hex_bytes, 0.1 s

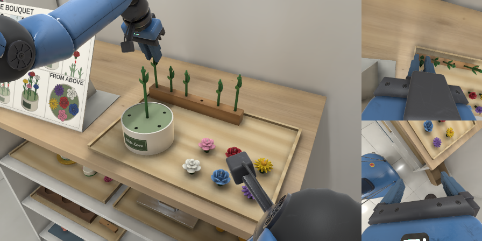R 110 391 215, 6 88 48, 79 -34 51, 94. L -79 386 780, 19 91 38, 89 0 -46, 17. Base. Camera 1375, 0 62 78, 100 1 0

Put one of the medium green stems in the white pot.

80080080080080080000080280680C800800800FFF800800800
